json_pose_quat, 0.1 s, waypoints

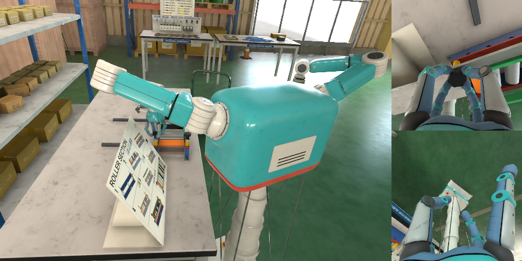R 274 -422 1067, 1 1 -100, -99 12 -1, 32, tips 0 -23 123, 92 0 112, 0 23 123, -94 0 111. L 395 304 981, 0 -1 -100, 100 2 0, 28, tips 0 21 122, 20 0 122, 0 -21 123, -21 0 123. Base. Camera -580 625 1586, 76 -42 -49, -45 -89 6
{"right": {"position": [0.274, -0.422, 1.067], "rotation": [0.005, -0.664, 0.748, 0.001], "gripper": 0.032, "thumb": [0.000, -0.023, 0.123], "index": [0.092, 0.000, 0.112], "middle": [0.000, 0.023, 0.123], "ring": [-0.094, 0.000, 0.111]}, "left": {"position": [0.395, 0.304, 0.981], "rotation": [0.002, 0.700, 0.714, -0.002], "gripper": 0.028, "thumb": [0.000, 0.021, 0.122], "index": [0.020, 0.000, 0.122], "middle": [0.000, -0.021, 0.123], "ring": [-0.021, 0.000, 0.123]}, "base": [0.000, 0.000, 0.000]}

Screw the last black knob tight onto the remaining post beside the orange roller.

{"right": {"position": [0.274, -0.422, 1.068], "rotation": [0.000, -0.669, 0.743, 0.000], "thumb": [0.000, -0.022, 0.123], "index": [0.096, 0.000, 0.108], "ring": [-0.097, 0.000, 0.108]}, "left": {"position": [0.395, 0.304, 0.983], "rotation": [0.001, 0.900, 0.437, -0.003], "gripper": 0.014, "thumb": [0.000, 0.006, 0.115], "index": [-0.002, 0.000, 0.111], "middle": [0.000, 0.003, 0.111], "ring": [0.002, 0.000, 0.111]}, "base": [0.000, 0.000, 0.001]}
